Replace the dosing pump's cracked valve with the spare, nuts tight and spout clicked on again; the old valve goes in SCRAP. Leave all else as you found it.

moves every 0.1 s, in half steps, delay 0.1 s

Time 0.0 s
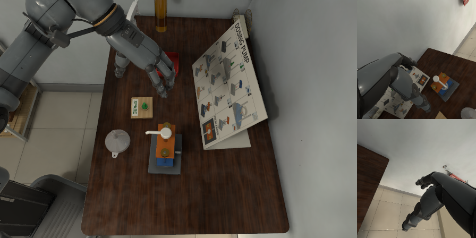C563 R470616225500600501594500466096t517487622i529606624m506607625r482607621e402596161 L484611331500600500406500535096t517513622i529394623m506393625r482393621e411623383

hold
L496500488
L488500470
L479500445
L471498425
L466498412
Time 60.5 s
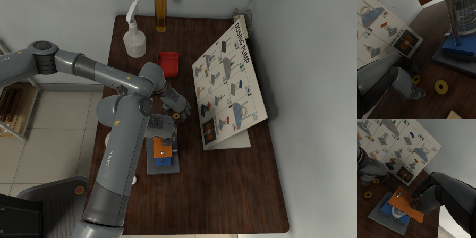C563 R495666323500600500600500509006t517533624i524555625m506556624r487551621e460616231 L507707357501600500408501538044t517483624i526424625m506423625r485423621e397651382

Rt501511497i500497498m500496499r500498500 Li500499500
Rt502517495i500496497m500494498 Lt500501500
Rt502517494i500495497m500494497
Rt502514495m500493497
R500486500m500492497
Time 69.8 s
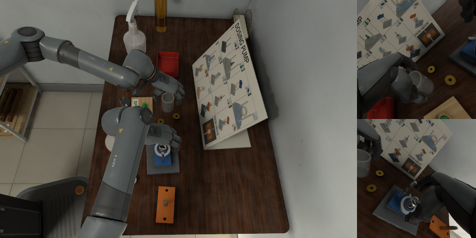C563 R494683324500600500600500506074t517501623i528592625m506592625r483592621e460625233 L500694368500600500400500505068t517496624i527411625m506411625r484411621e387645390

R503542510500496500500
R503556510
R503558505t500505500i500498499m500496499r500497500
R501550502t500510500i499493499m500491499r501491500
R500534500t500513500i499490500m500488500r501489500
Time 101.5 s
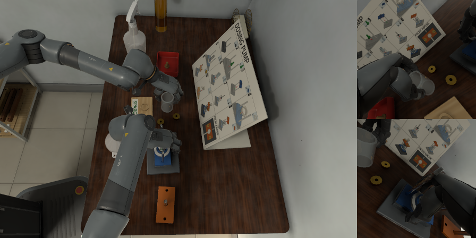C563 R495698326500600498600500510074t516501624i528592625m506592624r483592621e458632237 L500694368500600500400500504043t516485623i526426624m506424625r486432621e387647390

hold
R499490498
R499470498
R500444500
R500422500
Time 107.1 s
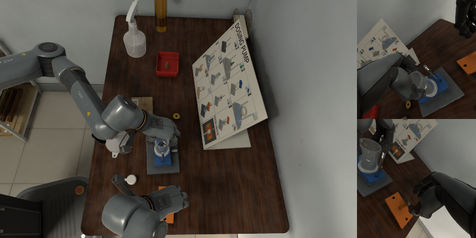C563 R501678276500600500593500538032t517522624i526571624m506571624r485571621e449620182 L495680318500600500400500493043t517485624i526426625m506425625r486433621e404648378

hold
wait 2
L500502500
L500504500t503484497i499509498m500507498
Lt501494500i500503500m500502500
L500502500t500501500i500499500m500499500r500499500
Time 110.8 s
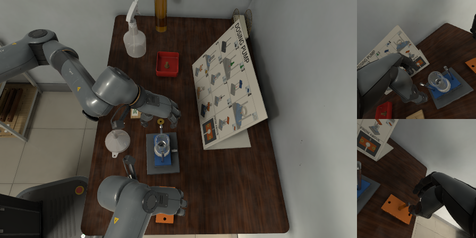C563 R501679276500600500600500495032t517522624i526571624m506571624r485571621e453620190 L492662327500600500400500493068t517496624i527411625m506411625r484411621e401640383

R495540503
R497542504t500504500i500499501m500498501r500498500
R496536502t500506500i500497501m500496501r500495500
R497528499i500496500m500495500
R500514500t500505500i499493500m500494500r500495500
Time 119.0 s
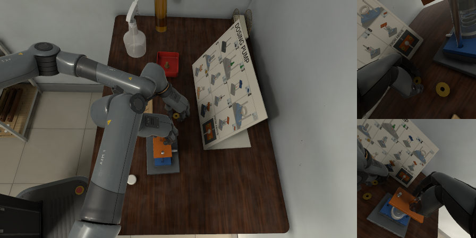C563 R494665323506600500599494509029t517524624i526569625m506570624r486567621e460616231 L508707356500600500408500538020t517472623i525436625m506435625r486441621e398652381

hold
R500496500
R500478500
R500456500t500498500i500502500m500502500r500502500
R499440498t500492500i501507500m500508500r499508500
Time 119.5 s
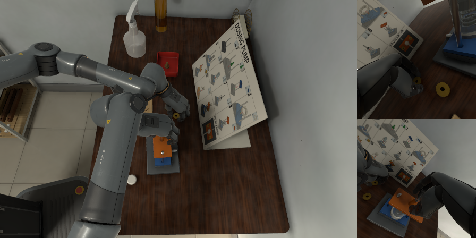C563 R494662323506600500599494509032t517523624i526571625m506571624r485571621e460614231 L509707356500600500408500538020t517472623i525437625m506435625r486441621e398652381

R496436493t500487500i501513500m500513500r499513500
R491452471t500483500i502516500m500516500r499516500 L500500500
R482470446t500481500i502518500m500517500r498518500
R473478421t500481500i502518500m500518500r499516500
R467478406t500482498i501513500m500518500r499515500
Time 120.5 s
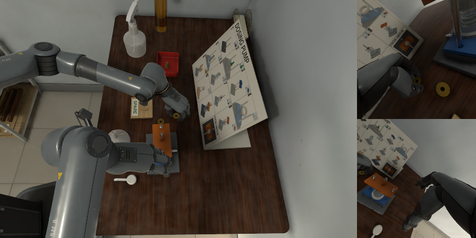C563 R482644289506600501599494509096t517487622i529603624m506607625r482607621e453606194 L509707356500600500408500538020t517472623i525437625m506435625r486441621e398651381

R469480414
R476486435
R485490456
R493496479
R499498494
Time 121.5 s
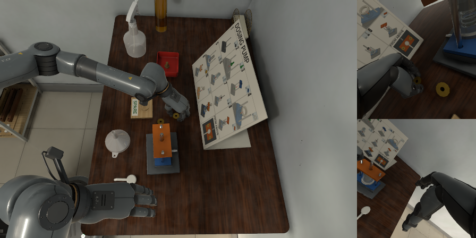C563 R476640271506600500599494509096t517487622i529603624m506607625r482607621e444604179 L509704357500600500408500538020t517472623i525436625m506435625r486441621e398650382

L500404496t502487496i499508497
L497394490500496500500
L496394480t502485496i499509497m500506498
L492404461500496500500t502483496i499510497
L486414441498496501500t503481494i499511496m500507497
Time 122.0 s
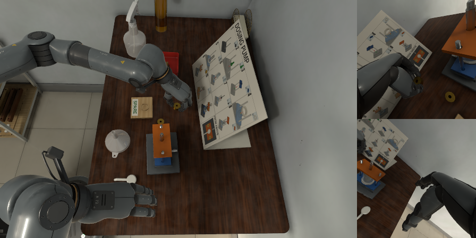C563 R476640271506600500599494509096t517487622i529603624m506607625r482607621e444604179 L508679354500600500407500536020t517472623i525436624m506435625r486441621e399641385

L481428424e507474501
L478438414500498500500e512478496
L478444409500496500500e519482490
L478444409e525484484
L478446409500496500500e530484479
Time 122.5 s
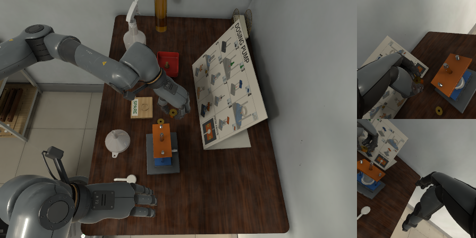C563 R476640271506600500599494509096t517487622i529603624m506607625r482607621e444604179 L502661332500600500405500532019t517471623i525436624m506435625r486441621e403635383

L478448409e532482476
L478462414498498501500e529484478
L480480420498496501500
L486516440501496502500
L491544462t502482495
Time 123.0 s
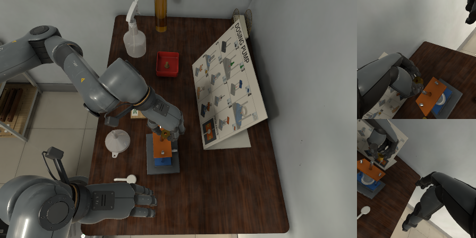C563 R476640270506600500599494509096t517487622i529603624m506607625r482607621e444604179 L496651310500600500404500529019t517471623i525436624m506435625r486441621e410633377

L495554482500498500500t501486496i499510497
L498542496t501489497i499508498m500506498
L498524501t501488497
hold
L499500498m500505498
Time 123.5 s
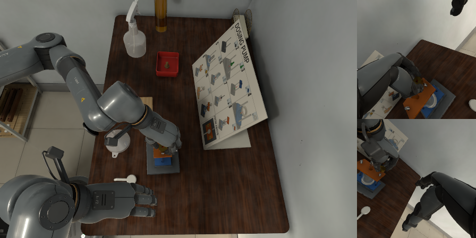C563 R476640271506600500599494509096t517487622i529603624m506607625r482607621e444604179 L495661307500600500404500528020t517472623i525436624m506435625r486441621e410637377

hold
L500500500
L500504500
L500508500
L499510498
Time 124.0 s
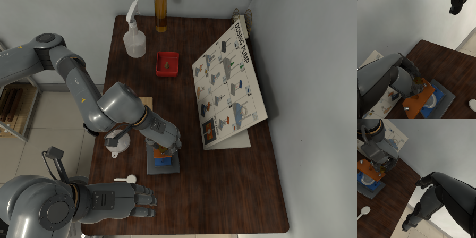C563 R476640271506600500599494509096t517487622i529603624m506607625r482607621e444604179 L495662306500600500404500528020t517472623i525437624m506435624r486441621e410638377

L499510498
L499510498
L499510498
L500510500
L500510500
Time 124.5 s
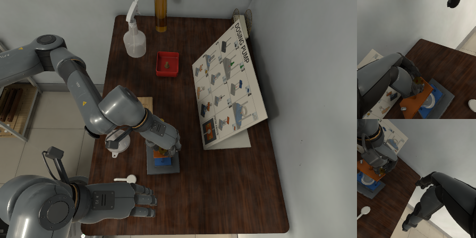C563 R476640271506600500599494509096t517487622i529603624m506607625r482607621e444604179 L495665306500600500404500528020t517472623i525437624m506435624r486441621e409639377

L500510500
L499510498
L500510500
L500508500
L500508500
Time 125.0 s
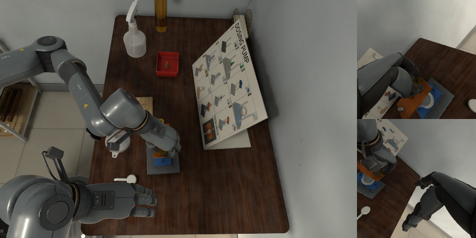C563 R476640271506600500599494509096t517487622i529603624m506607625r482607621e444604179 L495668306500600500404500528020t517472623i525437624m506435624r486441621e409640377

L500508500
hold
hold
hold
L498502501
L498504501t501490498i500506499m500504499
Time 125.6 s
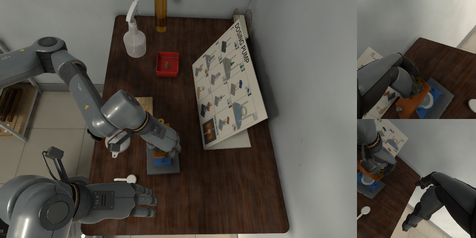C563 R476640271506600500599494509096t517487622i529603624m506607625r482607621e444604179 L495669306500600500404500528020t517472623i525437624m506435624r486441621e409641377

Lt500497500i500502500m500501500
Lt500501500i500499500m500499500r500499500
Lt500501500m500499500r500498500
L499498498t500502499i500498499m500498499r500497500
Lt500502500i500498500m500498500r500497500
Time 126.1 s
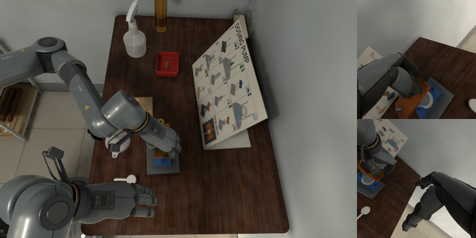C563 R476640271506600500599494509096t517487622i529603624m506607625r482607621e444604179 L495669306500600500404500528024t516474623i525434624m506433625r486439621e409641377

Lt500505500i501494500m500494500r499493500
Lt500510500i501489500m500490500r499485500
Lt500515500i501484500m500485500r498479500
Lt500517500i502482500m500483500r498483500
Lt500516500i502484500m500484500r498483500
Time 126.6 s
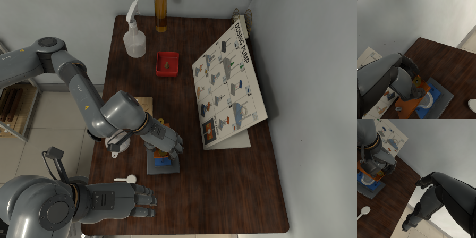C563 R476640271506600500599494509096t517487622i529603624m506607625r482607621e444604179 L495669306500600500404500528054t516488624i527418625m506418625r484419621e409641377

Lr499488500
hold
hold
L504500498
L518502488
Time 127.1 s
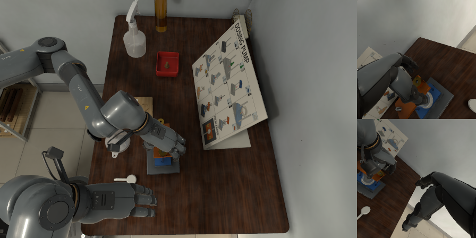C563 R476640271506600500599494509096t517487622i529603624m506607625r482607621e444604179 L495669306500600500404500528075t516499623i528408625m506407625r483407621e409641376

L533506482
L536504499
L529502521
L535498527
L543498520
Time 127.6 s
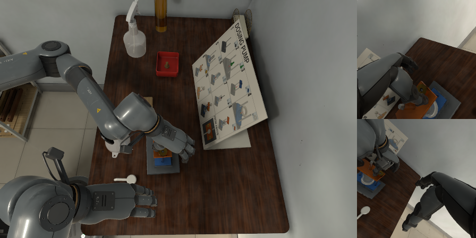C563 R476640271506600500599494509096t517487622i529603624m506607625r482607621e444604179 L505670308500600500404500528078t516502623i528408625m506407625r483407621e413641372

L544498492
L537500467t501496501e527490465
L510500451t503496501e520492473
L482500450t505496501
L457502466t509499501
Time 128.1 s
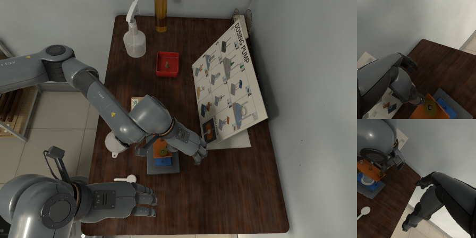C563 R477640271506600500599494509096t517487622i529603624m506607625r482607621e444604179 L509670299500600500404500529068t515492624i528408625m506407625r483407621e418639366

L448502496t507504500
L459500529t504508500
L480500547t501507499
L511502546t498506499
L535502536t495503499
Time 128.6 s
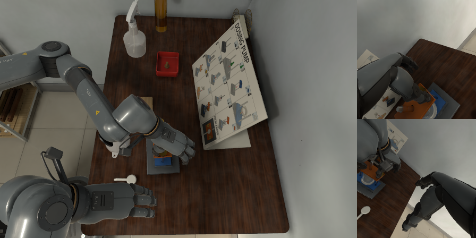C563 R476640271506600500599494509096t517487622i529603624m506607625r482607621e444604179 L504670307500600500404500528080t522505623i528408625m506407625r483407621e413640372

L547498507t494498500
L544498476t495495500
L522500452t498494501
L493498445t502494501
L466500457t507496501
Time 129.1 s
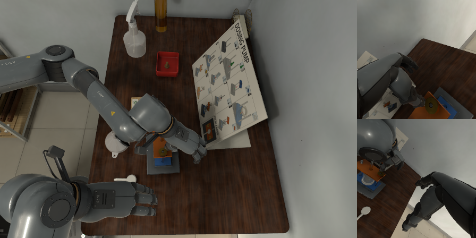C563 R477640271506600500599494509096t517487622i529603624m506607625r482607621e444604179 L511670302500600500404500529071t507495623i528408625m506407625r483407621e418639366

R495498496 L449502477t512502501
L453504514t509509500e473504535
R497498504 L469502544t504512500
L501500552t501509499
L528502544t497506499
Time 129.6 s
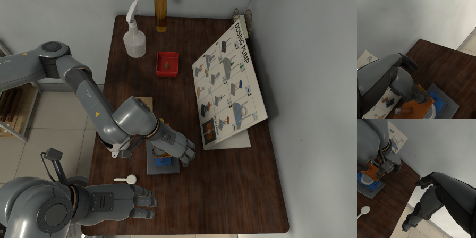C563 R476640270506600500599494509096t517487622i529603624m506607625r482607621e444604179 L503670305500600500404500528078t523502623i528408625m506407625r483407621e413640372

R503502501 L545500516t496501500
L546498484t496497500
R500500496 L526498456t498495501
L502498444t501493501
L473500451t506495501
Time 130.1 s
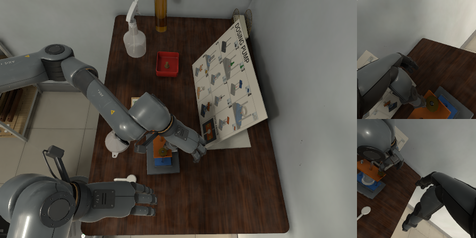C563 R477640271506600500599494509096t517487622i529603624m506607625r482607621e444604179 L511670302500600500404500529072t505496623i528408625m506407625r483407621e417639366

L451500465t512497501
L448504496t514507501
L461504533t508513500
R498498505 L490500553t503510499
R501500506 L520502550t500507499e491492514
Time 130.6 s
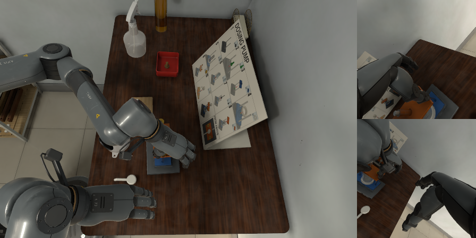C563 R476640271506600500599494509096t517487622i529603624m506607625r482607621e443604179 L503670306500600500404500528078t524503623i528408625m506407625r483407621e413641372

L543500525t497503500e511486492
L549500494t495498500
R503500496 L535498463t496495501
L512498446t500492501
L481500449t504493501
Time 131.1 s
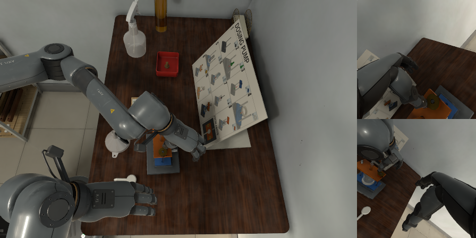C563 R477640271506600500599494509096t517487622i529603624m506607625r482607621e444604179 L511671304500600500404500529077t509501623i528408625m506407625r483407621e417639367

R497500495 L457500458t510496501
L446504484t514503501
L454504520t510512500
R496498505 L483500548t504511500
R499500507 L503500553t501508499
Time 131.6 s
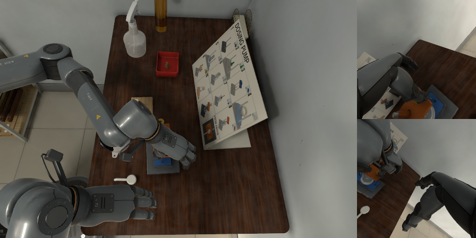C563 R476640270506600500599494509096t517487622i529603624m506607625r482607621e443604178 L502670305500600500404500528077t524501624i528408625m506407625r483407621e413641372

R503500505 L479502528t497504500
L447504499t496501500e470500532
R499498498 L451502490t495498500e481500519
R496498497 L481498494t496496500
L498500496
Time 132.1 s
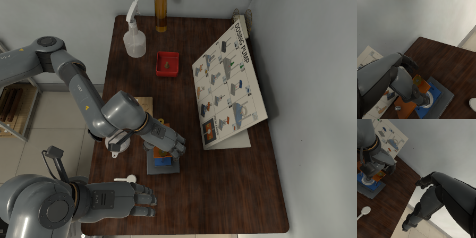C563 R476639271506600500599494509096t517487622i529603624m506607625r482607621e444604179 L495671306500600500404501528077t518501624i528408625m506407625r483407621e408641377

hold
L504500498
L520498498
L538496498
L542498507
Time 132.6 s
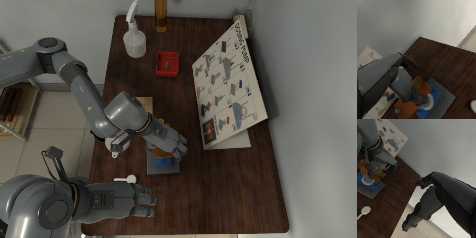C563 R476640271506600500599494509096t517487622i529603624m506607625r482607621e444604179 L499671306500600500404500528075t517499624i528408625m506407625r483407621e410641375

R502502499 L539500513
L544500510
L548498497
L537498471
L517500452t502496501
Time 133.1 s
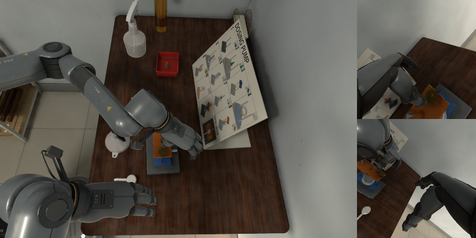C563 R476640271506600500599494509096t517487622i529603624m506607625r482607621e444604179 L510671306500600500404500528077t513501623i528408625m506407625r483407621e416639368

L486500449t505496501
L458500459t509498501
L446504493t508504500
L455502526t504508500e470500541
L483500548t500506500e475496534
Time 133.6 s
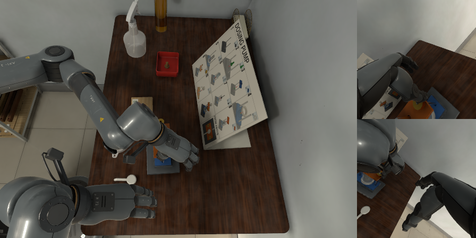C563 R476640270506600500599494509096t517487622i529603624m506607625r482607621e443604179 L502670302500600500404500528073t522497624i528408625m506407625r483407621e414640370

L511502551t497505499e485496519
R503500501 L536502533t494502499
L549500507t494497500
R502500499 L539498472t497495501
L520500448t500494501
